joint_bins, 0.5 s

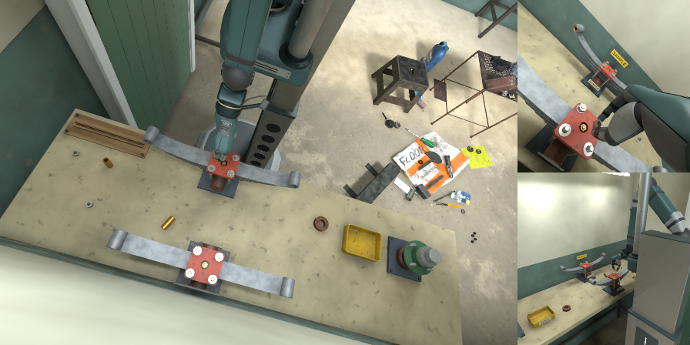R joints -90 37 139 -33 -1, 45 414 180, 1 1 -100, -1 100 1, 5, tips 15 32 124, 16 60 126, 7 45 64. Torso joints 824. Base. Camera -1 741 866, -9 -41 -91, -95 -24 21

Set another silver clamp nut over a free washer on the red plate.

117 128 138 119 129 0 128 128 128 128 128 128 128 128 128 128 128 128 128
